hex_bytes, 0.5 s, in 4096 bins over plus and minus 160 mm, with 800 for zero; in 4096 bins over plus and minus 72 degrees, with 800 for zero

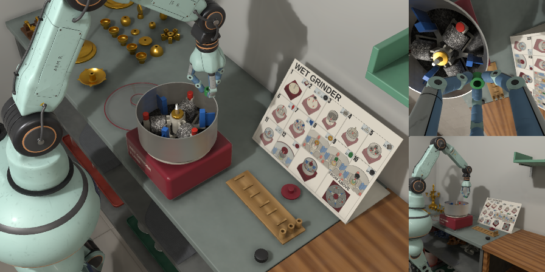R 10 1066 1191, 2 100 0, 97 -2 -25, 18, tips 0 -16 146, 15 9 146, -15 9 146. Base. Camera 1365, 0 73 69, 100 0 0

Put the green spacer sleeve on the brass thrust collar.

6904377E880480677BFA9800800800800800800800800800800800800
